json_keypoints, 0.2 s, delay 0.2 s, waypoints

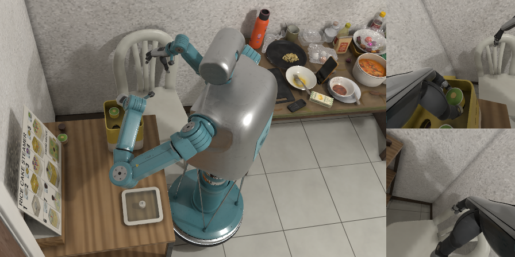R 480 -201 132, 0 0 -100, 100 0 0, 96, tips 15 -12 123, 21 106 124, 4 106 125. L 435 119 171, -7 -31 -95, -99 15 2, 24, tips 15 -18 124, 15 -70 125, 7 -44 63. Base. Camera -186 1049 1624, 18 -55 -81, -88 -46 12
{"right": {"points": [480.0, -200.6, 252.4, 421.9, -200.6, 132.4, 537.9, -200.5, 132.3], "thumb": [15.0, -12.0, 123.1], "index": [21.2, 105.6, 124.3], "middle": [4.0, 106.3, 125.3]}, "left": {"points": [443.1, 156.0, 285.2, 413.0, 122.5, 171.8, 456.6, 116.0, 170.7], "thumb": [15.0, -18.1, 124.1], "index": [15.3, -70.4, 125.4], "middle": [6.5, -44.2, 63.4]}, "base": [0.0, 0.0, 0.000]}

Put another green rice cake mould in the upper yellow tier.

{"right": {"points": [479.8, -200.6, 252.3, 421.7, -200.7, 132.3, 537.7, -200.6, 132.3]}, "left": {"points": [442.8, 155.6, 268.5, 420.8, 121.0, 154.8, 449.1, 116.7, 154.2], "thumb": [16.0, -29.8, 122.1], "index": [16.2, -58.5, 123.3], "middle": [6.5, -44.3, 63.4]}, "base": [0.0, -0.1, 0.000]}
